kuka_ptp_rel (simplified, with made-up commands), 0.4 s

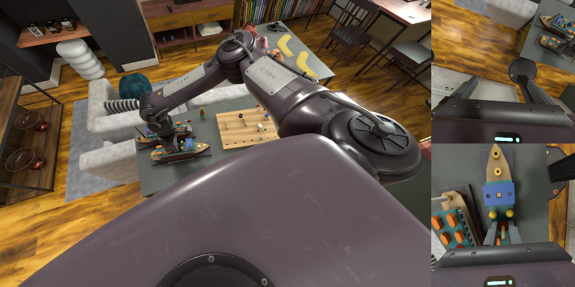R joints 83 10 -113 83 -65 -3 94, 449 -14 102, -1 0 -100, -93 36 1, 22. L joints 12 140 3 118 -78 51 120, 348 385 499, 0 0 -100, 0 -100 0, 110. Torso joints 869. Base. Head -31 65. Camera 107 -30 739, 36 -23 -90, -52 -85 0

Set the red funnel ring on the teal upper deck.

R: PTP_REL {A1 -0.04, A2 -0.11, A3 -0.01, A4 -0.10, A5 -0.01, A6 -0.01, A7 0.02}
R: GRIP(37.5)
